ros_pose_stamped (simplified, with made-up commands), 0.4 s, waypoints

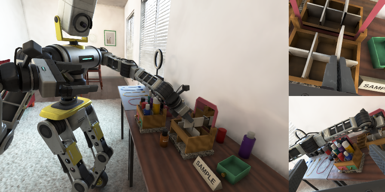R 308 -278 379, 47 88 -10, 79 -47 -39, 110. L 662 -16 165, 61 36 -71, 51 -86 0, 3. Base. Camera 596 -639 473, -24 91 -33, 96 27 5
right_pose: {position: {x: 0.3084, y: -0.2781, z: 0.3790}, orientation: {x: -0.700, y: -0.247, z: -0.493, w: 0.454}}
right_gripper: {position: 0.1100}
left_pose: {position: {x: 0.6617, y: -0.0164, z: 0.1645}, orientation: {x: -0.891, y: -0.244, z: -0.368, w: 0.102}}
left_gripper: {position: 0.0032}
base: {forward: 0.0000, left: 0.0000, turn_left: 0.000}

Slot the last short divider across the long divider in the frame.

right_pose: {position: {x: 0.3085, y: -0.2779, z: 0.3790}, orientation: {x: -0.700, y: -0.247, z: -0.493, w: 0.454}}
left_pose: {position: {x: 0.6610, y: -0.0155, z: 0.1540}, orientation: {x: -0.891, y: -0.243, z: -0.368, w: 0.102}}
left_gripper: {position: 0.0000}
base: {forward: 0.0001, left: 0.0000, turn_left: 0.000}
